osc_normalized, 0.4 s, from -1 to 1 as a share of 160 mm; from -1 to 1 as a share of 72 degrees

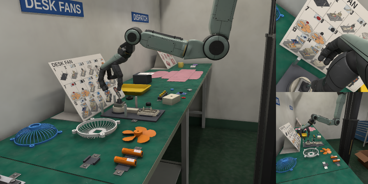R 590 95 927, 0 0 -100, 100 -2 0, 54, tips 19 19 149, 31 93 150, 8 93 150, -13 48 79. Base. Camera 88 969 1156, 38 -89 -25, -93 -37 -6

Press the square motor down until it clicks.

[0.001, 0.003, -0.089, 0.000, 0.000, 0.000, 0.06, 0.000, 0.000, 0.000, 0.000, 0.000, 0.000, 0.000, 0.000, 0.000, 0.000, 0.000, 0.000, 0.000, 0.000, 0.000]
